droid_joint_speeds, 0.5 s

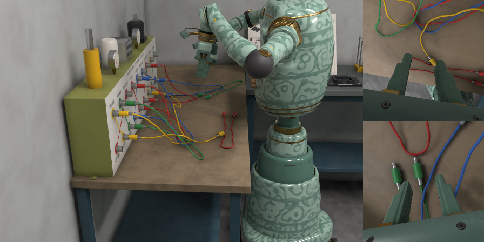R joints 58 72 -70 124 90 -67 16, 414 -250 922, 25 35 -90, 81 -59 0, 34. L joints 71 73 -41 132 143 -137 106, 371 326 1113, 18 0 -98, 0 -100 0, 34. Torso joints 348. Base. Camera 249 1916 1586, 12 -91 -39, -99 -11 -3

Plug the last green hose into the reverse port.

[-0.05, 0.05, -0.01, 0.04, 0.01, 0.06, -0.18, 0.69, 0.00, 0.00, 0.00, 0.00, 0.00, 0.00, 0.00, 0.70, 0.000, 0.000, 0.000, 0.000]
